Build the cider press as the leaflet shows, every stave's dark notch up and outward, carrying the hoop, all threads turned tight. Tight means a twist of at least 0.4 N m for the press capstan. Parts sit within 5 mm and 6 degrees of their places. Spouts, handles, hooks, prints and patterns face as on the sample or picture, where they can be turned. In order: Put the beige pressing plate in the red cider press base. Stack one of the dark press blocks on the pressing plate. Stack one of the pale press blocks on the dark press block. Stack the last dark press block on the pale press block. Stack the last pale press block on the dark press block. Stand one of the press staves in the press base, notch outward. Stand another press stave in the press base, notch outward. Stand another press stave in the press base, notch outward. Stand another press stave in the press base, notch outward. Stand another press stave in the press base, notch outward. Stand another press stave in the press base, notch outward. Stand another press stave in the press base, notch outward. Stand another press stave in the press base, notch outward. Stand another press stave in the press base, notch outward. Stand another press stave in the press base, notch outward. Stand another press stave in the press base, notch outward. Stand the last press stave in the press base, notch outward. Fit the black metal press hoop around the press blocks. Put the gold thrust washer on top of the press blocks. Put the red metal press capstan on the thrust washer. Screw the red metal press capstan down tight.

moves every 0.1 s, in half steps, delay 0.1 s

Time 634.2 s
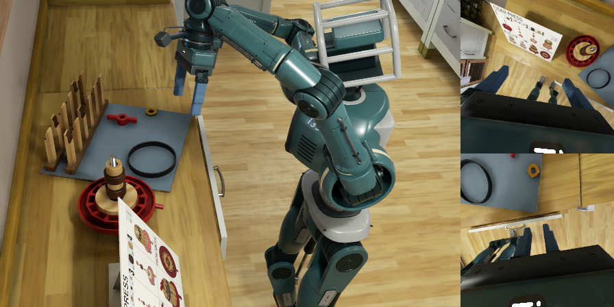C542 R495779675479597488480508598024e577751688 L489692504488594468463526589110e557670492

R546510623506508487500
R546510623508508486500
R546510623508508486500
R545510622508508486500e500466504
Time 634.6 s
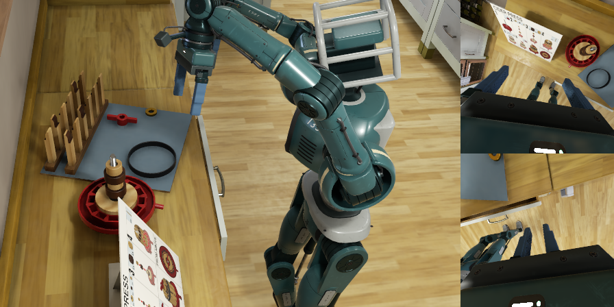C542 R504781701488599493487506599024e580752688 L489692504488594468463526589110e557670492

R545510617508508486500
R536506594507508489500
R524504569507506492500
R513502539
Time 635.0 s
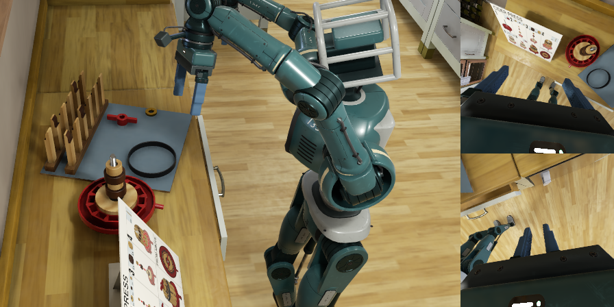C542 R513783724496600497493503600024e578746689 L489692504488594468463526589110e557670492

hold
hold
hold
B500499502
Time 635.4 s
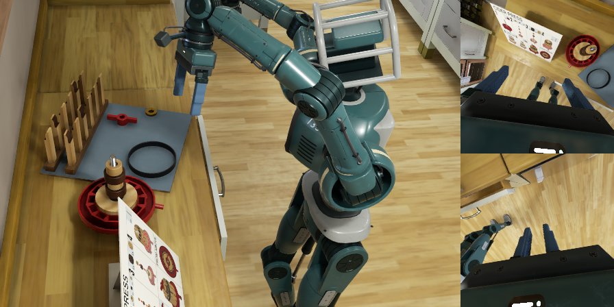C542 R515783729498600499494501600024e577745689 L489692504488594468463526589110e557670492

B498498507
B496495514
B494492522
B492490530
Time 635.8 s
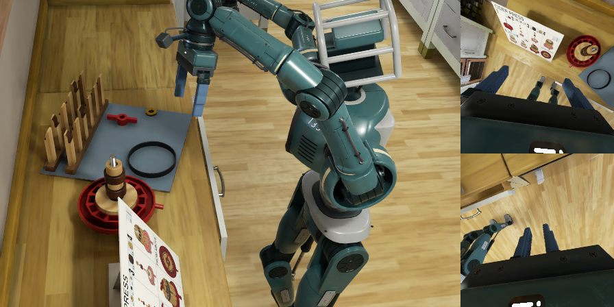C542 R512783728498600499492501600024e575745690 L490692503489594468462526589110e559670492

B490488537
B488485544
R500500500 B487482550
B485480555
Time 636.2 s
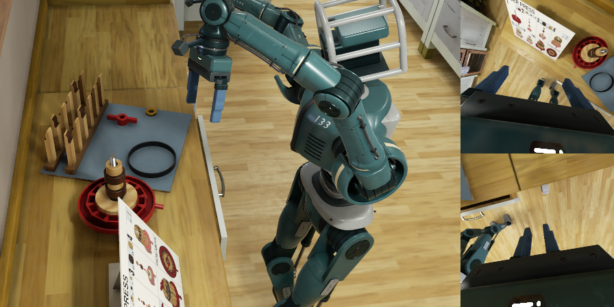C542 R497783724498600499481501598024e564745692 L500692498492594467452526584110e569670494

B484478561
B483477566
B482475572
B481474575
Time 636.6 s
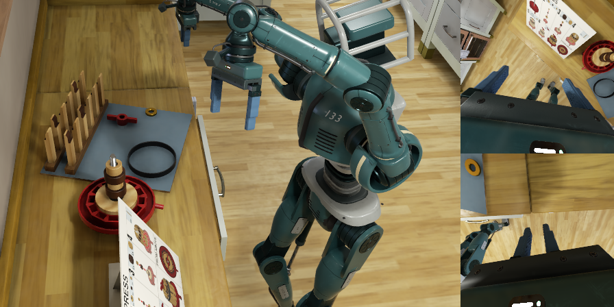C542 R473783714499600499464501593024e545745695 L517692492498594466438526574110e585670501

B480472579
B480471581
B479471582
B479471583
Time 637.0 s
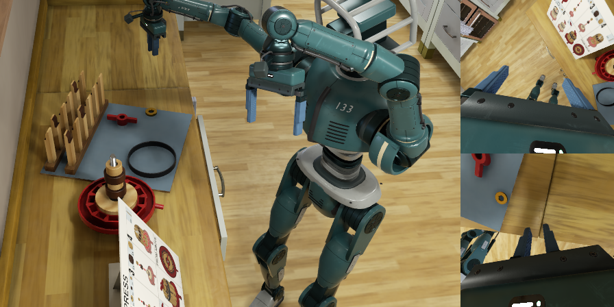C542 R446783694499600498443501582024e520745692 L540692489506594467422526557110e605670513

B479470584
B479470584
B479471583
B480471582
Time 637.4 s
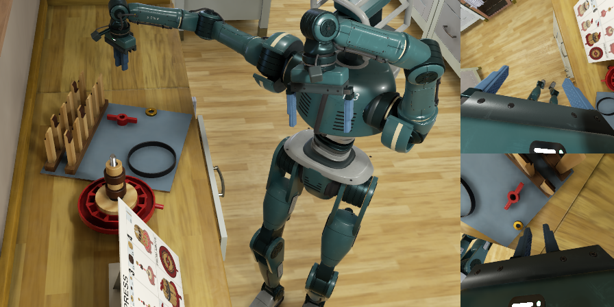C542 R422783667500600498424501565024e494745684 L565692491514594469410526536110e621670531

B480472579
B481473576
B481475572
B482476568
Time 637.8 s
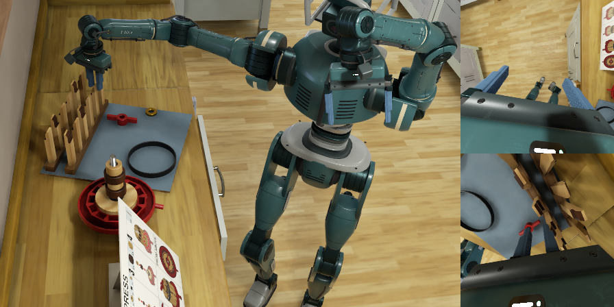C542 R407783636500600498411501545024e473745669 L587692500521594473404526514110e633670552

B484478563
B486480557
B487482552
B488484546
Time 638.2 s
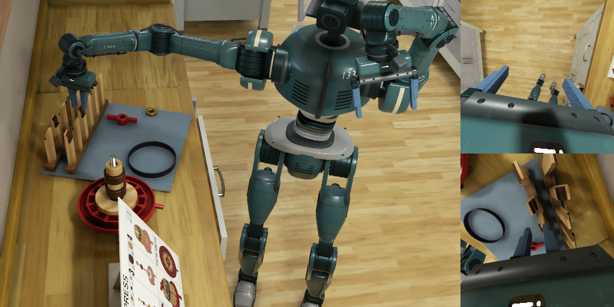C542 R401783612500600498404501529024e459745655 L602692509526594478403526497110e638670570

B489486539
B491489532
B493492524
B495495517
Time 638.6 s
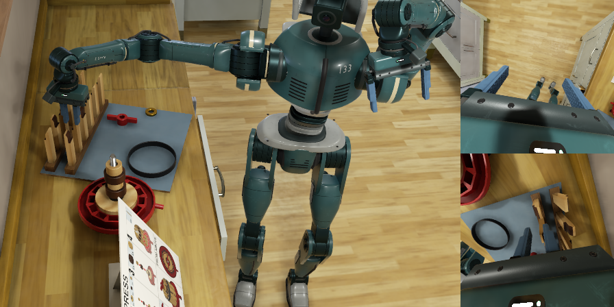C542 R399783592501600498401501516024e451745644 L612692518529594481405526484110e639670582

B498497509
hold
hold
hold
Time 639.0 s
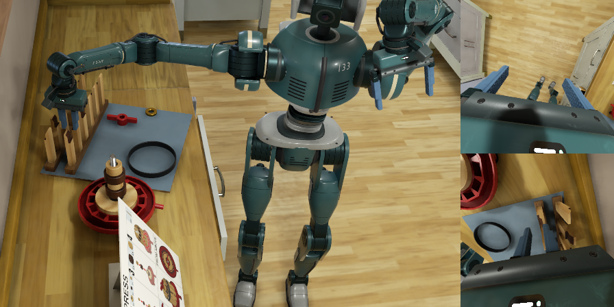C542 R399783587500600498401501512024e450745641 L615692520529594482405526480110e640670585

hold
R490504506503500501500
R480510509
R484508505503500501500
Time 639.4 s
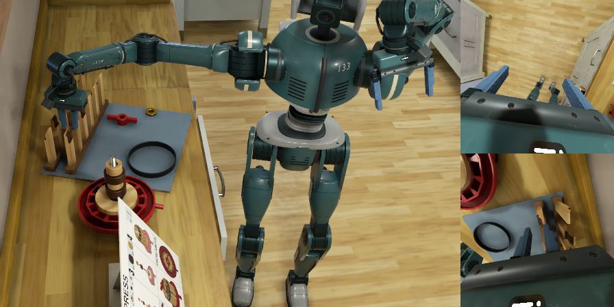C542 R398784588500600499401500512024e450744641 L615692520529594482405526481110e639670585

hold
hold
hold
hold
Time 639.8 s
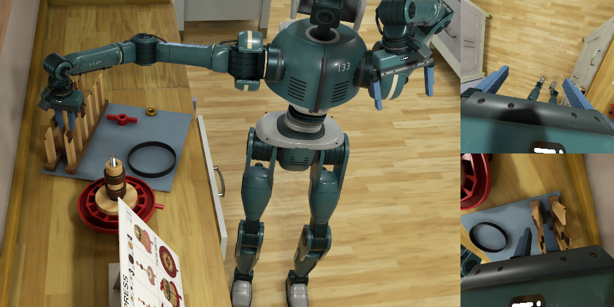C542 R396785588500600500401500512024e449744640 L615692520529594482405526480110e639670585

R497508499500496500500
R497516495500492500500
R497528495500492500500
R499534498
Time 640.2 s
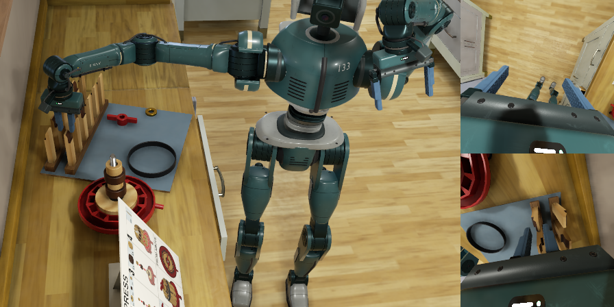C542 R396787588500600500400500509024e449744639 L615692520529594482405526480110e639670585

R500534500
R500530500
R500520500
R500510500
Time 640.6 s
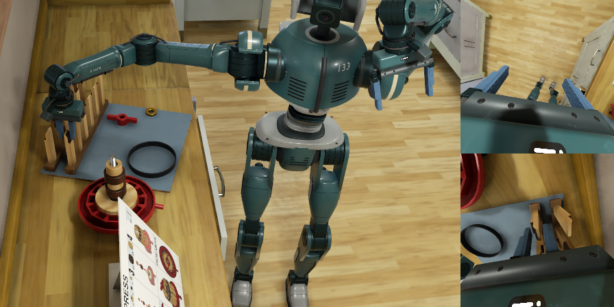C542 R396793588500600500400500508024e449744640 L615692520529594482405526480110e639670585

R500504500
hold
hold
R500500500500500500476
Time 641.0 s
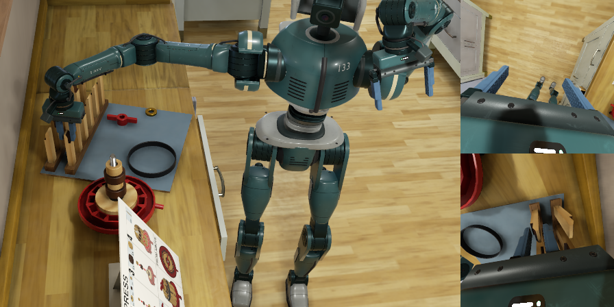C542 R396795588500600500400500508024e449744640 L615692520529594482405526480110e639670585

hold
hold
hold
hold
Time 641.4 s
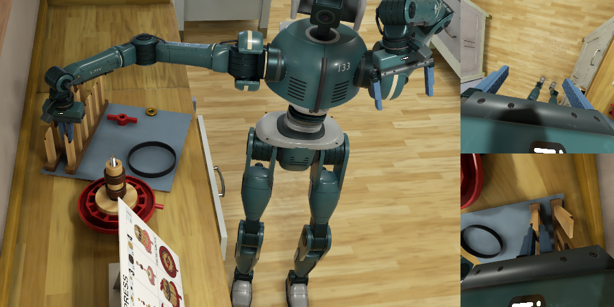C542 R396795588500600500400500508009e449744640 L615692520529594482405526480110e639670585

hold
R500488500
R500476500
R500460500
R501446497
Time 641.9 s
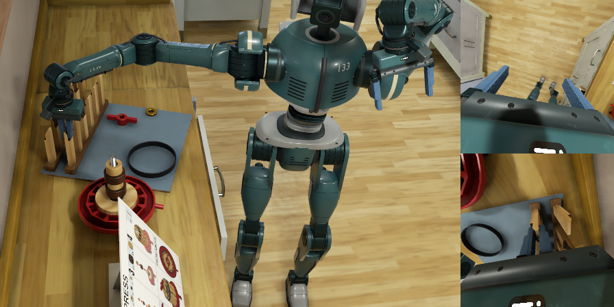C542 R396791588500600500400500508009e449744640 L615692520529594482405526480110e639670585

R506438487500506500500e497498483
R514436473500514500500
R527446443500532500500
R538458418500548500500
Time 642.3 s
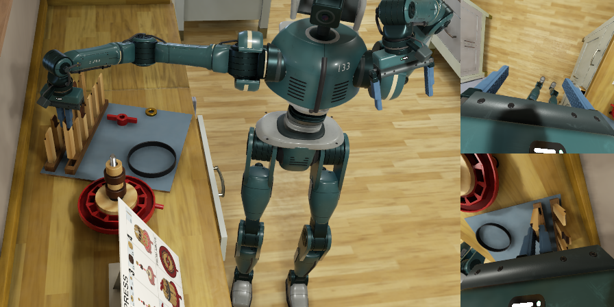C542 R398778584500600500401500516009e449743637 L615692520529594482405526480110e639670585

R547470401500556500500
R549476397500558500500
R551480396499560498500
R551480396499560498500
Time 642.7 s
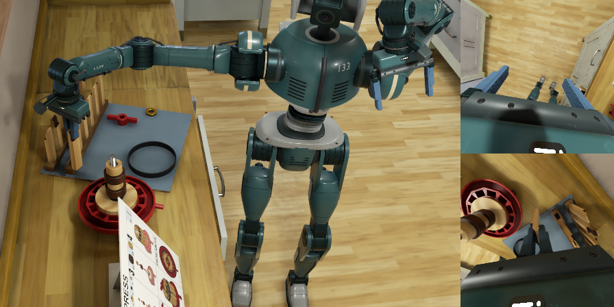C542 R408772563500600500416500554009e447738625 L615692520529594482405526480110e639670585

R550482395500558500500
R552482394500558500500
R556486401500558500500e520474426
R563492405498560501500
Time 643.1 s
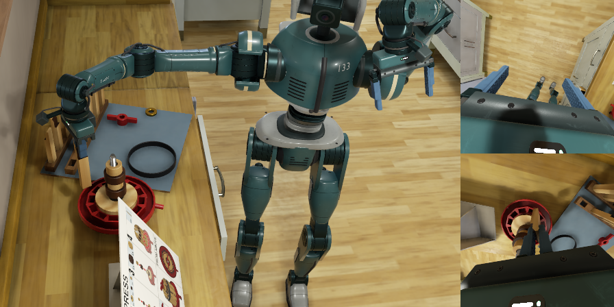C542 R419768540501600500447500585009e449733608 L615692520529594482405526481110e639670585

R572502417498560501500
R579514433499556498500
R571520454499546498500
R552520474500532500500
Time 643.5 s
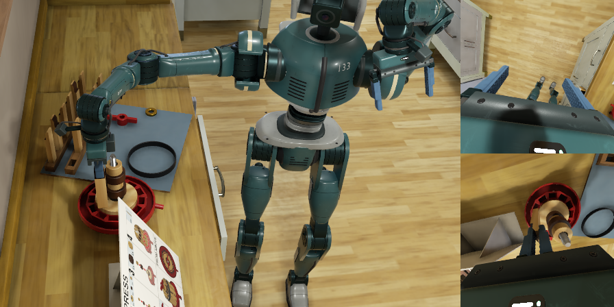C542 R435769524500600500486500599009e453730596 L615692520529594482405526480110e640670585

R529512490500518500500
hold
hold
hold
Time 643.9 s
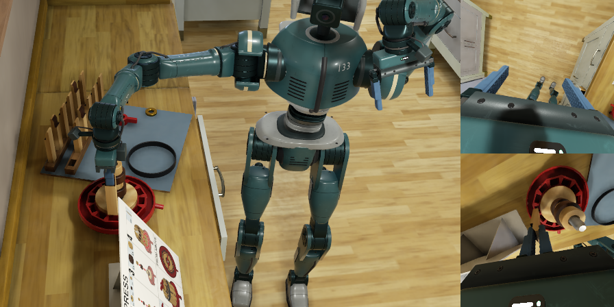C542 R440772522500600500497500600009e454731594 L615692520529594482405526480110e640670585

hold
R498514504
R498526508497500499500
R500528507
